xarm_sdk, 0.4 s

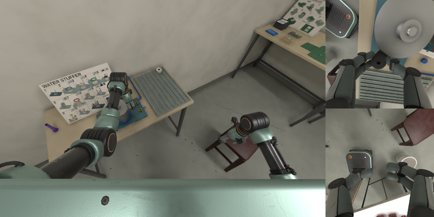R 351 -347 970, 1 0 -100, 7 -100 0, 26, tips 0 -22 130, 12 21 131, -12 21 131. L 586 212 956, 0 0 -100, 78 62 0, 23, tips 0 20 145, 12 -19 146, -12 -22 146. Base. Head 0 57. Camera 122 0 1654, 54 0 -84, 0 -100 0
right.set_servo_cartesian([350.6, -346.8, 970.0, -179.8, -0.5, 4.2])
right.set_gripper_position(175)
right.move_thumb(0.0, -22.1, 129.6)
right.move_index(11.5, 21.0, 130.9)
right.move_middle(-11.5, 21.0, 131.0)
left.set_servo_cartesian([586.0, 212.3, 955.7, -179.8, -0.1, 128.3])
left.set_gripper_position(154)
left.move_thumb(0.0, 19.7, 145.4)
left.move_index(11.5, -18.7, 146.3)
left.move_middle(-11.5, -21.9, 146.5)
base.move(0.0, 0.0, 0.0)
head.move(0.0, 57.4)

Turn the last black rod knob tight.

right.set_servo_cartesian([350.6, -347.2, 969.8, -179.8, -0.5, 4.2])
right.set_gripper_position(176)
right.move_thumb(0.0, -22.7, 130.3)
right.move_index(11.5, 21.1, 130.8)
right.move_middle(-11.5, 21.2, 131.1)
left.set_servo_cartesian([588.3, 210.8, 956.0, -179.8, -0.2, 103.1])
left.set_gripper_position(56)
left.move_thumb(0.0, 5.1, 139.6)
left.move_index(11.5, -8.9, 143.2)
left.move_middle(-11.5, -10.8, 143.5)
base.move(0.0, -0.2, 0.0)
